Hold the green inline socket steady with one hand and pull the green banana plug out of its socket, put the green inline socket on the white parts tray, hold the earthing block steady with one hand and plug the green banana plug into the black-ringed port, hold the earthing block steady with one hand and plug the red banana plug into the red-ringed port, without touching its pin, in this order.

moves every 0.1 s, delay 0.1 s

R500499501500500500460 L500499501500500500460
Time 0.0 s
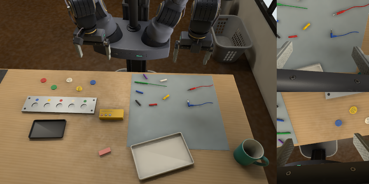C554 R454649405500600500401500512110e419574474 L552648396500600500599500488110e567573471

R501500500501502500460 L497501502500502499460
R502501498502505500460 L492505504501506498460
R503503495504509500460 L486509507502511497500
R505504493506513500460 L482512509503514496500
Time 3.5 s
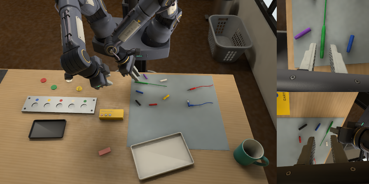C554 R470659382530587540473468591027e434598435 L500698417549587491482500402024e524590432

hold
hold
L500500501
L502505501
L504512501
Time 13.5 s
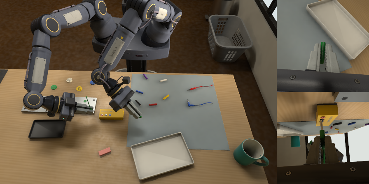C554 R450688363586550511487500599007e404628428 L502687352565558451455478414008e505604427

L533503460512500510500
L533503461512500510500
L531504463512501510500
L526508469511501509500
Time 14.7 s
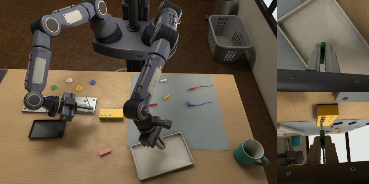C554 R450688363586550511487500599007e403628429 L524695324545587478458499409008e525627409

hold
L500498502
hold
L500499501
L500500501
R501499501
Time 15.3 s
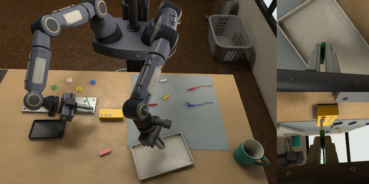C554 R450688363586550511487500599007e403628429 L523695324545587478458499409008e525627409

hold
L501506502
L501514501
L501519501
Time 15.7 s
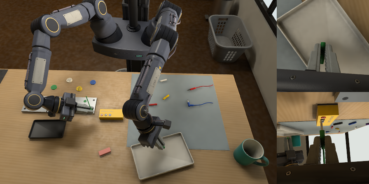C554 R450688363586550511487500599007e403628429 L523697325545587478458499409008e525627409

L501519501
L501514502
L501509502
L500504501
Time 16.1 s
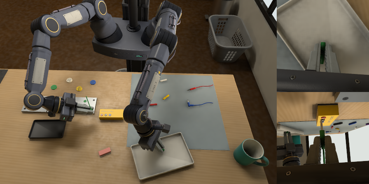C554 R450688363586550511487500599007e403628429 L523704324545587478458499409008e525631408

hold
hold
hold
L501499502500500500516
hold
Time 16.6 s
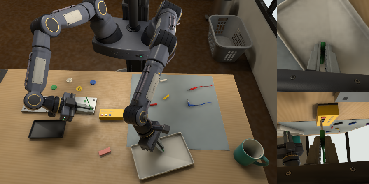C554 R450688363586550511487500599007e403628429 L523705324545587478458499409008e525632408

hold
hold
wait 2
L500495501
L500489501500500501500
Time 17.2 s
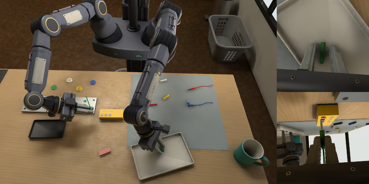C554 R450688363586550511487500599007e403628429 L523705324545587478458499409024e525632408

L498482503501499503540
L494479507502498507500
L488478513502496511500
L482482519503495514500
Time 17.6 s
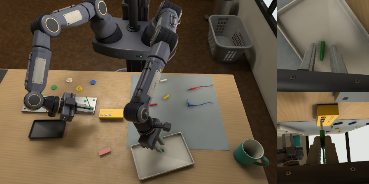C554 R450688363586550511487500599007e403628429 L522699325541589480459499409025e526628408

L475488524504494516500
L470493528504493518500
L468496531504493518500
L467496532505493519500
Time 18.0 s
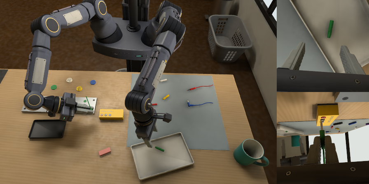C554 R450688363586549511487500599007e403628429 L511694335520597488469495405064e533616412

L466496532505494519500e521486506
L465495533504493519500e521487506
L464495534504493518500
L463494535504494518500
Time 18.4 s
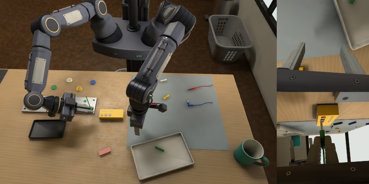C554 R450688363586549511487500599007e403628428 L499692347498600494478494403064e540610414

L463495534505494519500
L462496533505493519500
L464500528504493518500
L465505522504494518500
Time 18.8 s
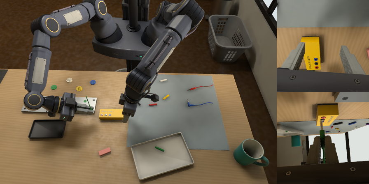C554 R450688363586550511487500599007e403628429 L484691360473596499489496401064e546606418

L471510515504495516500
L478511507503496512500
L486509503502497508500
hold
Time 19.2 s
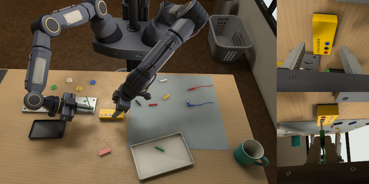C554 R450688363586550511487500599007e404628428 L471694367453588501497500400064e550609416

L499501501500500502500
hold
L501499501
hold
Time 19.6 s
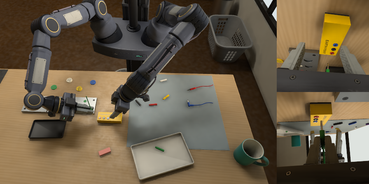C554 R450688363586550511487500599007e403628429 L470695367450586501498500400064e551611415

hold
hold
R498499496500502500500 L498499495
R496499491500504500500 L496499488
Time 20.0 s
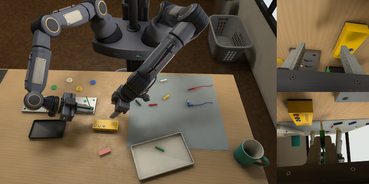C554 R450688363586550511487500599007e403628429 L470695367450586501498500400064e551611415

R493499486500506500500 L493500483
R492499484500507500500 L492500480
R492499485500507500500 L493499481
R494499488500505500500 L495499485499501500500
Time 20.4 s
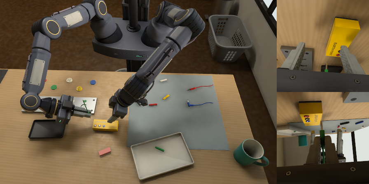C554 R447688357587550505494500600007e404631428 L467695361450586501498500400064e547615413

R497499494500503500500 L497499492
hold
hold
hold
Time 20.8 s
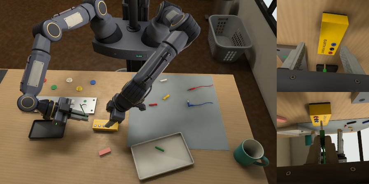C554 R445688354587549501499500600007e404632427 L465695356450587501497500400064e544618411

R507500499 L495501497500501500500
R515501497 L490504493500502500500
R523502495 L488509492500503500500
R525502495 L491512494500502500500
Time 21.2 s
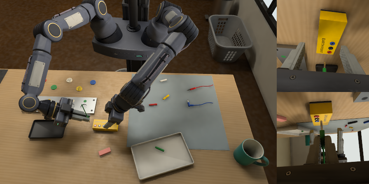C554 R449689353587549501499500600007e406633426 L463696354450587502495500400064e540622409

R523502496 L495514498
R518502497 L498513500
R511501499 L500511501
L501509501
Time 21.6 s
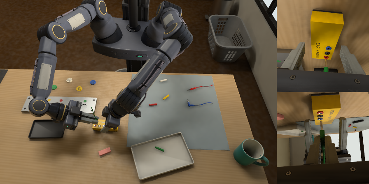C554 R457690351587550501499500600007e409634424 L461701353450587503494500400064e538625408

L501505501
hold
hold
L501499501500500500460
L501499501500500500460
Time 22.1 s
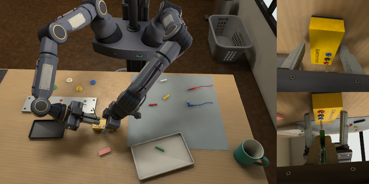C554 R458690351587549501499500600007e410634424 L461704353450587503494500400064e538626408

L500499501500500500460
L500499501
L500499501500500500460
L501499501500500500460
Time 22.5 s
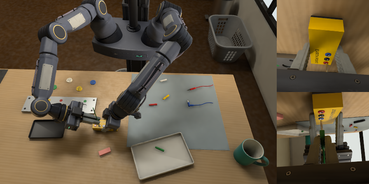C554 R458690351587549501499500600007e410634424 L461704353450587503494500400044e538627408

L501499501500500500490
L501499501500500500490
L500499501500500500490
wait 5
R500501501
R500503501
R500505502
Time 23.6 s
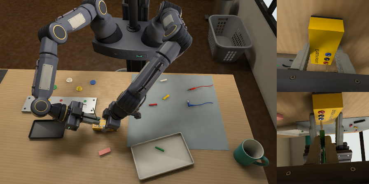C554 R458690350587549501499500600007e410634424 L461704353450587503494500400044e538627408

R501505502500501499500
R501505502
R500503501
R500502501
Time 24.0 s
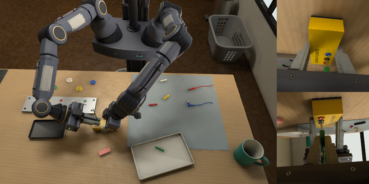C554 R458693351587549500500500600007e409635424 L461704353450587503494500400044e538627408

hold
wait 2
R501501501
R500503501
R500506501
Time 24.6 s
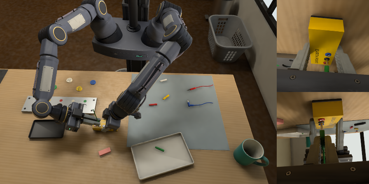C554 R458693351587548500500500600007e409636424 L461704353450587503494500400044e538627408

R500508501
R500510501
R500509501
R500511501
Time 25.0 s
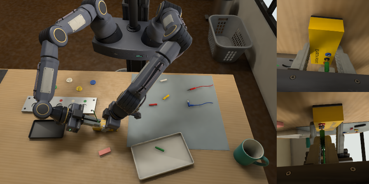C554 R458695351588548500500500600007e409637424 L461704353450587503494500400044e538627408

R500512501500500502500
hold
R500509501
hold
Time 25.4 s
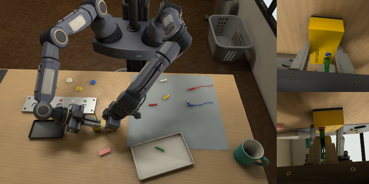C554 R458696351588548501499500600007e410639423 L461704353450587503494500400044e538627408

hold
R500505501
R500503501
R500501501
R500499501
R500498501
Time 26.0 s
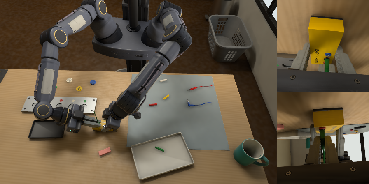C554 R458696351588548501500500600007e410639423 L461704353450587503494500400044e538627408

hold
hold
R500498501499500500510 L501499502500500500521
hold
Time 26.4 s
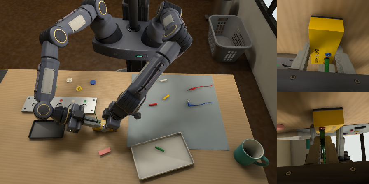C554 R458696351587549500500500600007e410638423 L461704353450586503494500400044e538627408

R500499501
hold
hold
hold
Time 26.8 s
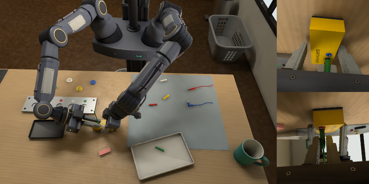C554 R458696351587549500500500600017e409638424 L461704353450586503494500400064e538627408

R498497502 L502496500
R492494501500500501500 L505491500
R484488501500500503500 L510483500
R478482501500500507500 L516477501
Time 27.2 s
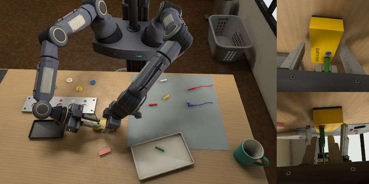C554 R456695351587549500500500600017e409637424 L461703353450587503494500400065e539626408

R477477501500500511540 L524474502500498500460
R483474502501501515540 L531477506500497500500
R492473502501501518540 L540481512500496500500
R504472502500501520540 L546486519500496500500
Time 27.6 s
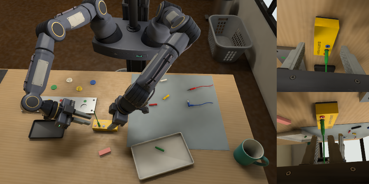C554 R447686351577563500501499600021e410624427 L472693354450587502497500400059e550615413

R512478502500500521536 L549492524500496500500
R515481502500501521500 L551496527500496500500
R514488503501501521500 L551498529500495500500
R512491503501501521500 L551498530500495500500
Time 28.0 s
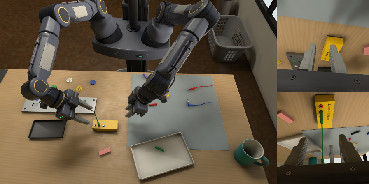C554 R451678351559581500501499600058e419614428 L490690362450586499502500400025e563607420

R511495502500500521500 L550498529501496500500
R510496501500500521500 L551498529501496500500
R510500502500501521500 L550498529500495499500
R510503502500501521500 L551498530500495499500
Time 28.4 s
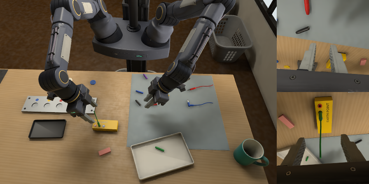C554 R456675351530595501503499600064e435607429 L513689374450586495510500401025e580598437

R510506503500501521500 L550498530500496500500
R509508502501501520500 L549498529501496500500
R510511502501501520500 L549498529501496500500
R510514502500501520500 L550498529500496500500
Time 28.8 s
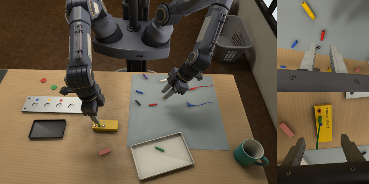C554 R459678352505600501505499600064e446608428 L531689385451587492516500401025e587593449

R511517503500500521500 L551499529500495500500
R512519503500500521500 L550498530500495500500
R510522502500501520500 L547500528500496500500
R505524502500501519500 L544502526500496500500
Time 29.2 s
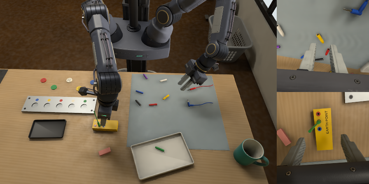C554 R464684352476597502505499600064e460616427 L552688396451586488523500403025e591588464

R499523502500501517500 L537508522501496500500e507500516
R496519502500500514500 L527514517501496499500e510505508
R495512502500500509500 L516519510500496499500
R496506502 L507520505500497500500
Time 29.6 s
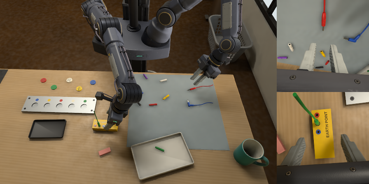C554 R465693352453588503507500600064e470629425 L568691405452586486528500404025e593588471

L501515502500498500500
L500507501
hold
hold
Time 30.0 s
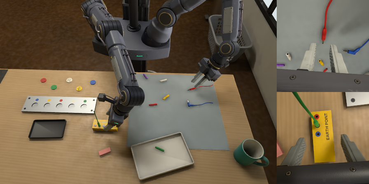C554 R465695353450587503507500600064e471631425 L570698406452586484531500405025e596591470

hold
L499499501
hold
R498499501 L498499501
hold
R498499502
hold
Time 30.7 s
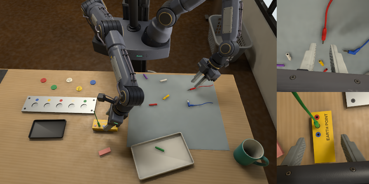C554 R464695353450587503507500600064e471631425 L570698406453587484531500405025e596591470

hold
R496504501 L499506501
R492508501 L500513500
R489511502 L500517500
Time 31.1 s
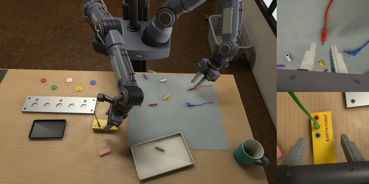C554 R463696353450587503507500600064e470630425 L570699406453587484531500405025e597591470

R489512502 L500515500
R493513502 L499512501
R496512501 L499507501
R499510501 L499503501
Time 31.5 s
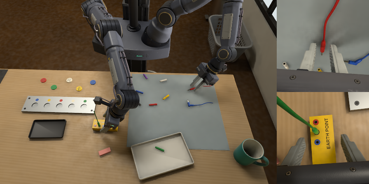C554 R460702353450587503507500600064e469630425 L570706405452587484531500405025e600595467

R499507501
R499504502500500500500
R499501502
hold
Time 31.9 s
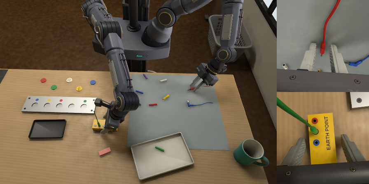C554 R460704353450587503507500600064e469632424 L570706405453587484531500405025e600596466

R500499501500500500460 L499499501500500500476
R500499501500500500460
R499499501500500500460
hold
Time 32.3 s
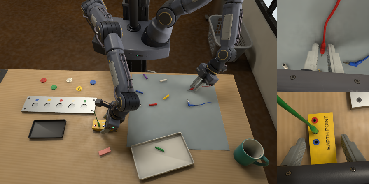C554 R460704353450586503507500600060e469632424 L570706405452587484531500405009e600596466

R499499501500500500460
R499499501500500500490
R499499501500500500490
R499499502500500500490
hold
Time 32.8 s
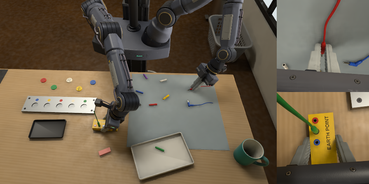C554 R460704353450586504507500600043e469632424 L570706405452587484531500405008e600596466

hold
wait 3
R499494501 L499493501
R499489502500499500500 L499486501501499499500
R499485506499496500500 L497478501503497498500
